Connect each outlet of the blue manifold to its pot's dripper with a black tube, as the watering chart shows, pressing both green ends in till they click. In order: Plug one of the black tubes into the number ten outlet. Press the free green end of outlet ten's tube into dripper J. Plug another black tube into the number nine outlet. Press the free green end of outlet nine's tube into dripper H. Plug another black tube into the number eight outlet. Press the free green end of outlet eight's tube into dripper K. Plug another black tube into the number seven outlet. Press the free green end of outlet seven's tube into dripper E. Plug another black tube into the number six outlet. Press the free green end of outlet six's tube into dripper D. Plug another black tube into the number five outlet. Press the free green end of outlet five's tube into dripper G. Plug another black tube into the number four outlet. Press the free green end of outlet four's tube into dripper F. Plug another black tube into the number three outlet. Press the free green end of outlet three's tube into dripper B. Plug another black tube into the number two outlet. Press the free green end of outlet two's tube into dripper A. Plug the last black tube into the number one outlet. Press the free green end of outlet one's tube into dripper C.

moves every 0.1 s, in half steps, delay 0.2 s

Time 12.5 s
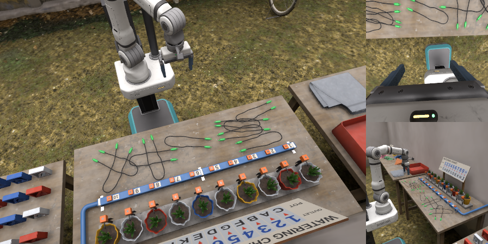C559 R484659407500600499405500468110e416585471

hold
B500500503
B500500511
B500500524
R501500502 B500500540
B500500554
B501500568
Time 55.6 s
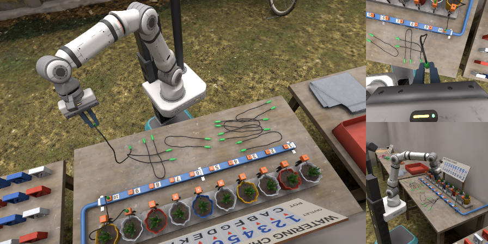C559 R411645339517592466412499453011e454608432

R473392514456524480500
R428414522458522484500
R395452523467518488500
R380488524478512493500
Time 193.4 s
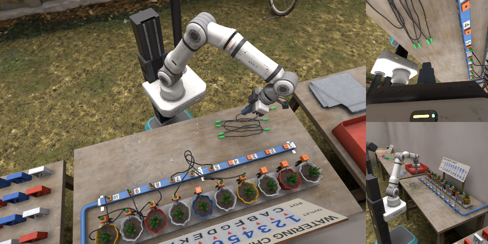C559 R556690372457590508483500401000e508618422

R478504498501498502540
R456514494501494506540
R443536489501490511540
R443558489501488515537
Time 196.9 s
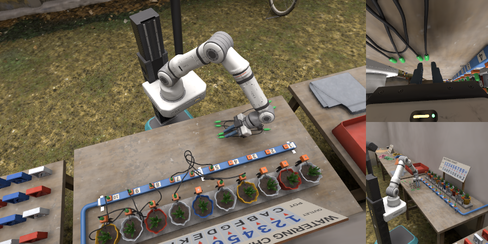C559 R542736369430571493510500401019e525633413

R512504501
R510506502
R505506502
R503508501
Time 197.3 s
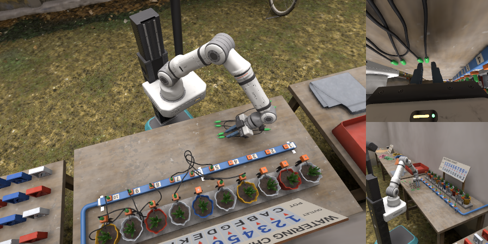C559 R545737369430571493510500400019e527634412

R500510500
R499512498
R499512498
R500512500
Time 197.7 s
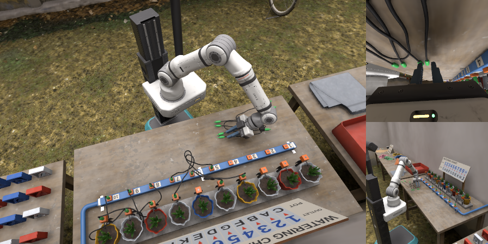C559 R545739369430571493510500400019e528636412

R500510500
R500508500
R500506500
R500504500
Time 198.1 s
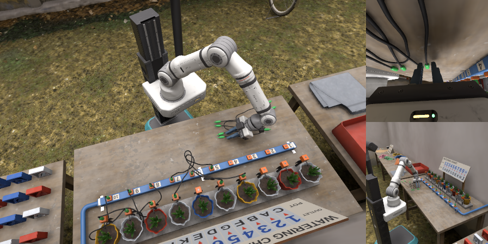C559 R545742369430571493510500400019e529637411

hold
hold
R498500501500500500481
hold
hold
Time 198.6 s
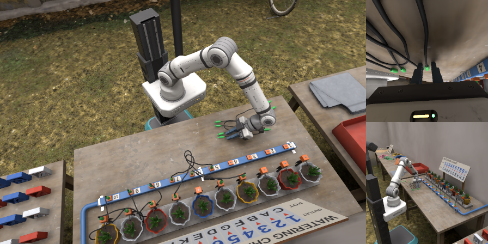C559 R545743369430571493510500400019e529637411

hold
hold
hold
hold
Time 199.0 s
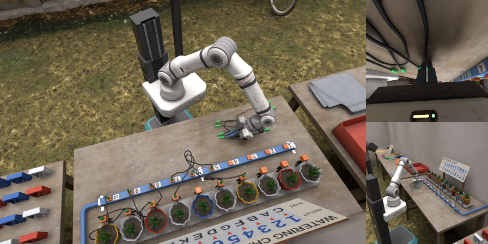C559 R545743369430571493510500400003e529637411

R501496497
R502492495500498500500
R502492490500496500500
R501496488500494500500
R501502488
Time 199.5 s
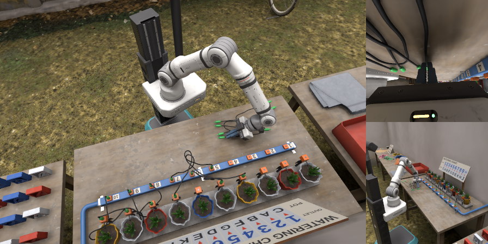C559 R545741368430571492511500401003e529637411

R501504493500496500500
hold
R500502500
hold
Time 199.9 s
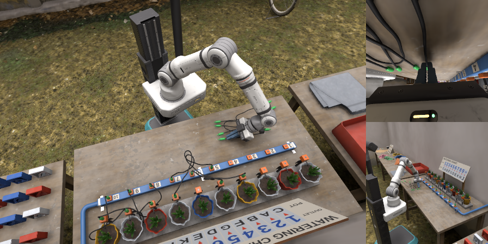C559 R546742366430571490514501401003e529637410

R500500500
hold
R498500501500500500537
R500500500
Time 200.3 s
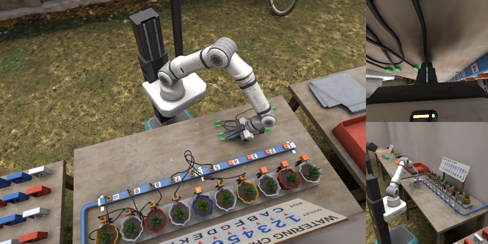C559 R546742366430571490514500401003e529637410

hold
hold
hold
hold
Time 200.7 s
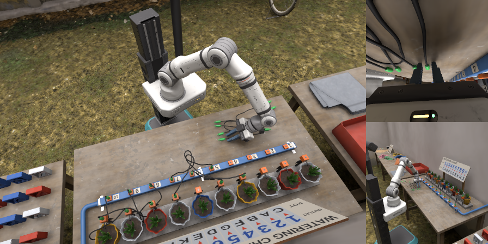C559 R546742366430571490514500401030e529637410

R498498501
R493488499
R486476498
R470474498
